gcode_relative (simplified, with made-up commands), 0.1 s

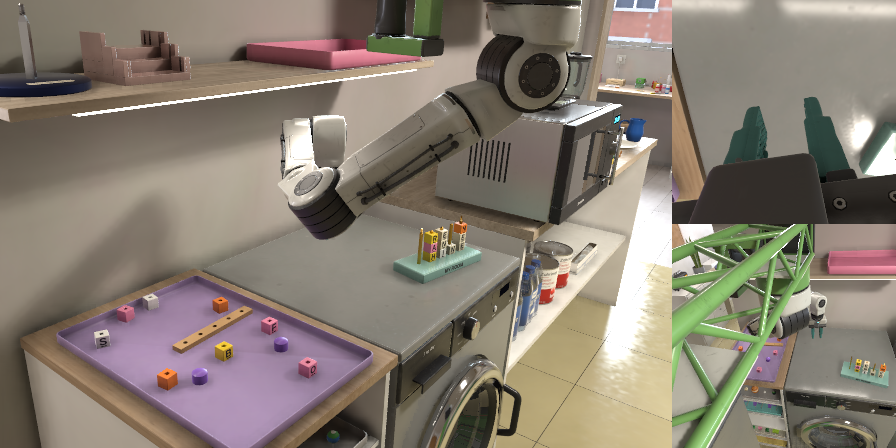R 760 -34 132, -1 0 -100, 29 -96 0, 33. Base. Camera -88 896 624, 62 -70 -35, -74 -67 3

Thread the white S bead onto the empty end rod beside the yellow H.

G91 G1 X5.2 Y10.1 Z-1.9 A-0.1 B0.1 C4.2 S33.4
